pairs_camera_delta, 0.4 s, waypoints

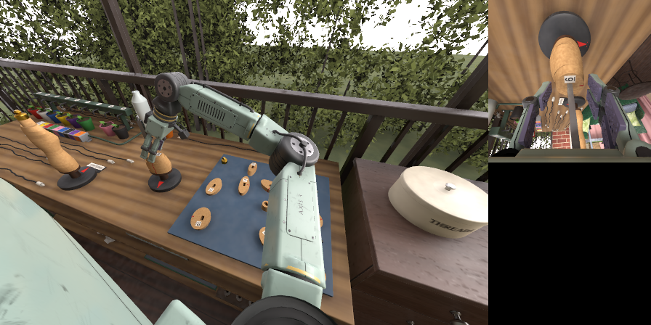R -312 -41 588, -51 65 56, -14 58 -80, 57. Base. Camera 506, 0 -75 -66

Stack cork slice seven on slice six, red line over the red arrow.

position x=+88 y=+14 z=-27 rotation rx=-0.1 ry=-1.5 rz=-1.6 | base forward=+0 left=+0 turn_left=+0.0
